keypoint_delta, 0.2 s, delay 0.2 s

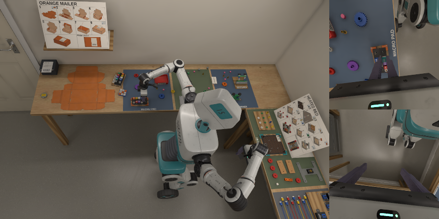R 607 1329 422, 0 100 0, -9 0 100, 128. L -20 1517 988, 0 100 0, 8 0 -100, 17. Base. Camera 2394, 8 86 51, 100 -10 0

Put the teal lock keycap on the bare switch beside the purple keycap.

R500500500 L499505500498500517501500484
